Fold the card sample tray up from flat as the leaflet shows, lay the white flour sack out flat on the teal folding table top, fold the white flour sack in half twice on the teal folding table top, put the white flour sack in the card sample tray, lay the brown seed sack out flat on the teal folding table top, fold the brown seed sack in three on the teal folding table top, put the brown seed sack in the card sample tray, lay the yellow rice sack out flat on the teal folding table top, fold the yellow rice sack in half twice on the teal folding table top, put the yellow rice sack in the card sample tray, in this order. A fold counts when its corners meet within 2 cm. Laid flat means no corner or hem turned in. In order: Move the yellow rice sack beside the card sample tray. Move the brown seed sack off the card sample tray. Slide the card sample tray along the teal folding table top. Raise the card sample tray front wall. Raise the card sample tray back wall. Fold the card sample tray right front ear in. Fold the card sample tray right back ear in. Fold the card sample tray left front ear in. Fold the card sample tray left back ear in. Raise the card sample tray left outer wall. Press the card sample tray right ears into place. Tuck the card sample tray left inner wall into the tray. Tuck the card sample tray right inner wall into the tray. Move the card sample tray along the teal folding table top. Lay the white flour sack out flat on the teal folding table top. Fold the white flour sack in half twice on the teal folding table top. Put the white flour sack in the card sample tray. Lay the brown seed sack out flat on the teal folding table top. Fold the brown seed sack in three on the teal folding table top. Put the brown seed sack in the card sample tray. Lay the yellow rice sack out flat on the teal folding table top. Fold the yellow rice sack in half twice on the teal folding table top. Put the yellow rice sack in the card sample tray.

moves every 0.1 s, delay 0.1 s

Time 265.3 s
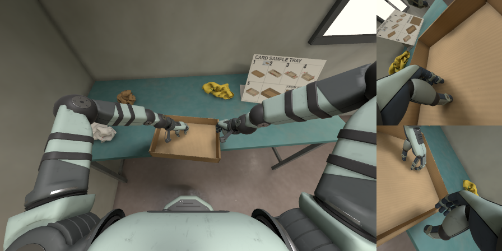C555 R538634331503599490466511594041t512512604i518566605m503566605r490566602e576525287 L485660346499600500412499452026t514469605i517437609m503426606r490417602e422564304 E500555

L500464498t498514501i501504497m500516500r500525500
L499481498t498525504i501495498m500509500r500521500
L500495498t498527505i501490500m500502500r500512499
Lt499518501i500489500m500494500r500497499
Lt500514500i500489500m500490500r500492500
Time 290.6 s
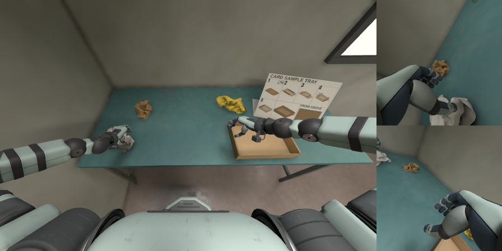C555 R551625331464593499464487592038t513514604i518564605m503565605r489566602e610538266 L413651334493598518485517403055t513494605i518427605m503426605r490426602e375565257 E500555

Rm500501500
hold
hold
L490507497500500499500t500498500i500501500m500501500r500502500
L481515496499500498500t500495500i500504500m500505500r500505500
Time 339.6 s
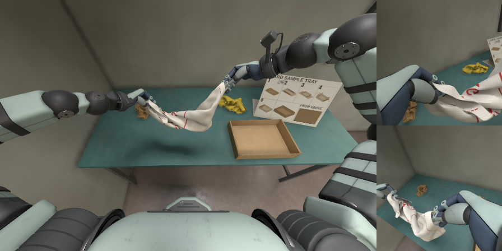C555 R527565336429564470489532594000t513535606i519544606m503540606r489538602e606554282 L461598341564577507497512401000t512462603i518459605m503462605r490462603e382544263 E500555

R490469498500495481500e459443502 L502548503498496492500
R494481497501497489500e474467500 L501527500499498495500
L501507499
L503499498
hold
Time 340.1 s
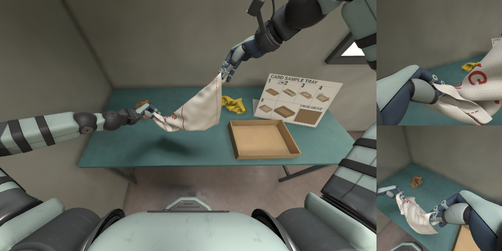C555 R524555335446577466490534593000t513535606i519544606m503540606r489538602e593532283 L463615342571570508502509400000t511462602i518459605m503462606r490462603e383555269 E500555

hold
hold
R498500500 L499499500
L500498500
R500500499
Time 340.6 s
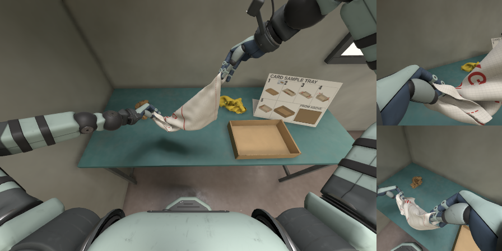C555 R524555336446577466490534593000t513535606i519544606m503540606r489538602e592532283 L463615343571570508502509400000t511462602i518459605m503462606r490462603e382555269 E500555

hold
hold
hold
hold
hold
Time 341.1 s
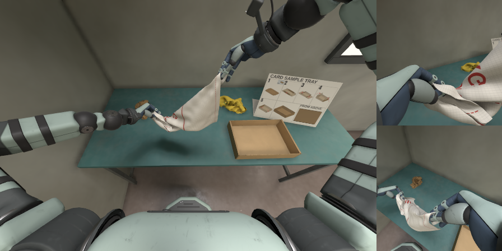C555 R524556336446577466490534593000t513535606i519544606m503540606r489538602e592532283 L463615343571570508502509400000t511462602i518459605m503462606r490462603e382554269 E500555

R500497498500501498500 L497501498499500498500t507468479i496523487m502510493r499498500
R499494498501502497500e492490497 L494502497498500496500t503487493i499505497m500495499r499490501
R497492498501501497500e492488496 L493502496498500496500t501517502i501481502m499477501r498475501
R496492498501501497500e491488497 L492501496498500496500t501531502i500470501m499471500r500471500
R497492498501501497500e491489496 L493501497498500495500t502535502i499472499m501473499r500479499
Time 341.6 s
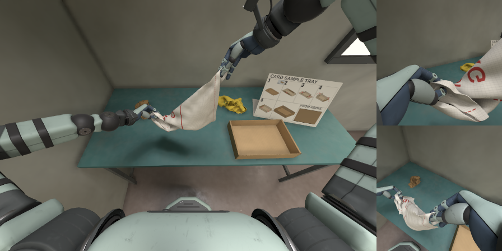C555 R523553336448579467493534594000t513535606i519544606m503540606r489538602e590529282 L460615342574567506502506400005t512467603i519450606m502449606r488445604e381556267 E500555

R499493499502501497500e491490496 L493503497498500495500t501521500i498484498m502485499r501489498
R499493499502502497500e491490496 L493503497498500496500t500506500i499496499m501495500r501496499
R498492498501502497500e490489496 L494502496498501496500
R496492499501501497500e488489497 L495501495498501495500
R495493500502502497500e488489496 L496502493498500494500t500499500
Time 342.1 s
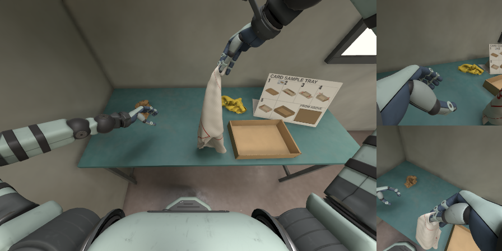C555 R521549336452583471497532595000t513535606i519544606m503540605r489538602e585523280 L457617340580560502502502400051t513493605i518429605m503429606r489429602e378560264 E500555

R493493502504510495500e485484492 L499503488498500488500
R490493503507518492500e478479487 L503504482499500480500
R487494504508521490500e470476485 L506505477500500476500
R486495504508522490500e463477485 L508506475500500476500
R488501505507517493500e469484490 L509505481501498481500
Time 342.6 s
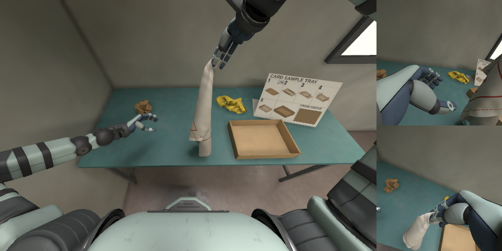C555 R516546339459591491526521594000t513535606i519544606m503540605r489538602e575513274 L458618332595532502502500400050t513492605i518429605m503429606r490429602e375568259 E500555

R492510505505511496500e480492495 L511506488501496486500
R498517504502506498500e491497499 L514506494500495491500
R501520503e499502504 L516506497500494495500
R500520501 L515505498500494497500
R498521500 L513506497500494497500
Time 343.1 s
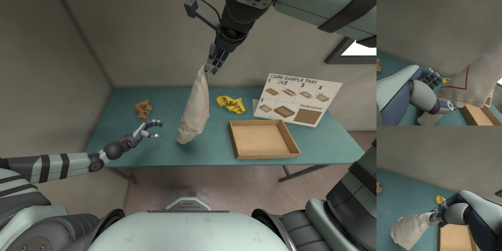C555 R512554342464593502541514590000t513535606i519544606m503540605r489538602e566508271 L465622328599513510510500401050t513492605i518429605m503429606r490429602e378576264 E500555

R496521500 L512506498501494497500
R497519501 L511505498501494497500
R499512500 L508503498500496498500
L504501499
hold
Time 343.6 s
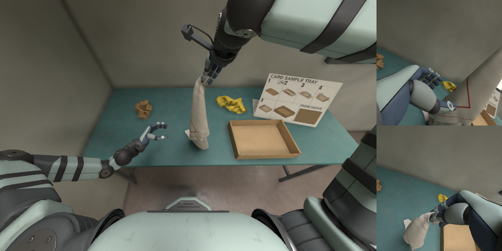C555 R511563343464593502540514590000t513535606i519544606m503540605r489538602e567511275 L470624328598508519519500402050t513492605i518429605m503429606r490429602e382582271 E500555

hold
R501499499
hold
hold
L502499499
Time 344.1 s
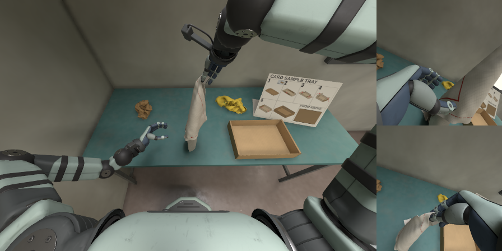C555 R511563343464593502540514590000t513535606i519544606m503540605r489538602e567511275 L470624328598508519519500402050t513492605i518429605m503429606r490429602e382582271 E500555

L502499498
hold
hold
hold
hold
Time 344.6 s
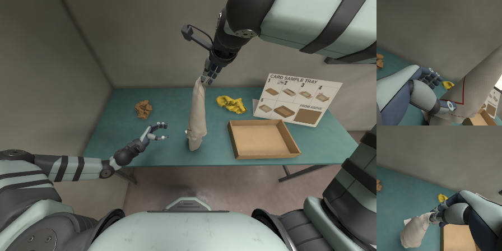C555 R511563343464593502540514590000t513535606i519544606m503540605r489538602e567511275 L470624328598508519519500402050t513492605i518429605m503429606r490429602e382582272 E500555

hold
hold
hold
hold
hold
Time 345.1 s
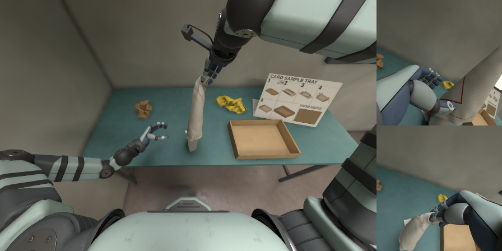C555 R511563343464593502540514590000t513535606i519544606m503540605r489538602e567511275 L470624328598508519519500402050t513492605i518429605m503429606r490429602e382582272 E500555

hold
hold
hold
hold
hold
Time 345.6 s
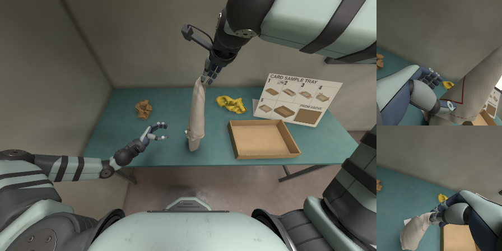C555 R511563343464593502540514590000t513535606i519544606m503540605r489538602e567511275 L470624328598508519519500402050t513492605i518429605m503429606r490429602e382582272 E500555

hold
hold
hold
hold
hold
